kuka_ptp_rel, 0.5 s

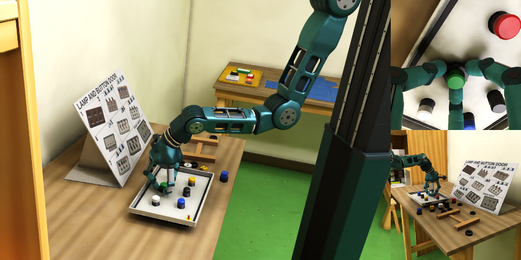R joints -2 9 83 -16 -56 -154, 500 -10 44, 0 0 -100, -95 33 0, 27, tips 0 -22 152, 19 11 152, -19 11 152. Torso joints 843. Base. Camera 682 971 696, -24 -88 -42, -97 22 9

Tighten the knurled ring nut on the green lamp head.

PTP_REL {A1 -0.40, A2 0.41, A3 -1.14, A4 -2.05, A5 -0.21, A6 3.41}
GRIP(9.7)
SET_thumb({thumb_x 0.0, thumb_y 11.9, thumb_z -8.6})
SET_index({index_x -13.4, index_y -7.8, index_z -12.9})
SET_middle({middle_x 13.6, middle_y -6.9, middle_z -13.0})
